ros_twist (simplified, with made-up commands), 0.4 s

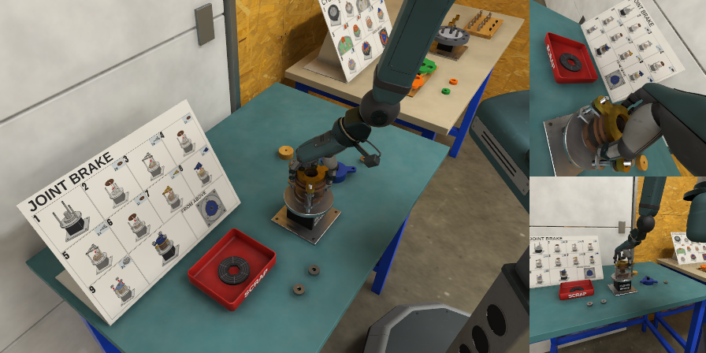R 208 472 139, 10 -1 -99, 19 98 1, 44, tips 15 7 124, 16 88 126, 6 44 63. Base. Camera -464 643 790, 73 -7 -69, -10 -100 0

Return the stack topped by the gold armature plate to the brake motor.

twist: {linear: {x: 0.000, y: 0.002, z: -0.008}, angular: {x: 0.00, y: 0.00, z: 0.00}}
gripper: {position: 0.029}
thumb: {thumb_x: 0.000, thumb_y: 0.000, thumb_z: 0.000}
index: {index_x: 0.000, index_y: 0.000, index_z: 0.000}
middle: {middle_x: 0.000, middle_y: 0.000, middle_z: 0.000}
cmd_vel: {linear: {x: 0.000, y: 0.000}, angular: {z: 0.000}}
